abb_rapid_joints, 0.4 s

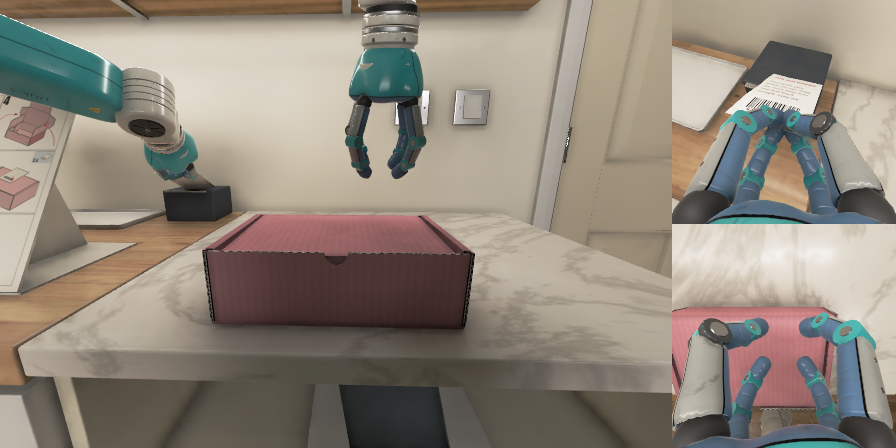R joints 103 28 -74 72 -90 88 20, 546 -25 146, 23 2 -97, -67 -72 -17, 40, tips 0 -27 123, 26 0 123, 0 27 123, -27 0 123. L joints 90 54 -92 75 -145 56 45, 738 361 126, 83 34 -45, 56 -53 63, 0, tips 0 6 123, 7 0 122, 0 -7 123, -7 0 123. Torso joints 387. Base. Head 4 14. Camera 170 6 159, 97 7 -24, 7 -100 0
T_ROB_R: MoveAbsJ [103.2,27.6,-74.3,72.3,-89.7,88.0,19.7], vmax, fine, tool0;
T_ROB_R: g_MoveTo 40.0;
T_ROB_R: Set_thumb [0.0,-26.9,122.9];
T_ROB_R: Set_index [26.5,0.0,122.9];
T_ROB_R: Set_middle [0.0,26.5,122.9];
T_ROB_R: Set_ring [-26.7,0.0,122.8];
T_ROB_L: MoveAbsJ [90.2,54.1,-92.1,75.1,-144.5,56.3,45.1], vmax, fine, tool0;
T_ROB_L: g_MoveTo 0.0;
T_ROB_L: Set_thumb [0.0,6.0,123.0];
T_ROB_L: Set_index [7.3,0.0,122.1];
T_ROB_L: Set_middle [0.0,-7.1,122.9];
T_ROB_L: Set_ring [-7.4,0.0,123.0];
Set_torso [387.0];
Set_base [0.0,0.0,0.0];
Set_head [3.9,13.9];

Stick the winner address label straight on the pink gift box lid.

T_ROB_R: MoveAbsJ [102.9,27.6,-74.4,72.3,-89.8,87.8,19.7], vmax, fine, tool0;
T_ROB_R: g_MoveTo 40.3;
T_ROB_R: Set_index [26.6,0.0,122.9];
T_ROB_R: Set_middle [0.0,26.6,123.0];
T_ROB_R: Set_ring [-27.0,0.0,122.9];
T_ROB_L: MoveAbsJ [94.0,59.3,-92.1,91.8,-144.1,67.2,49.9], vmax, fine, tool0;
T_ROB_L: Set_thumb [0.0,-2.5,117.5];
T_ROB_L: Set_index [-3.2,0.0,115.6];
T_ROB_L: Set_middle [0.0,4.4,115.4];
T_ROB_L: Set_ring [4.1,0.0,115.9];
Set_torso [388.9];
Set_base [-0.2,0.0,0.0];
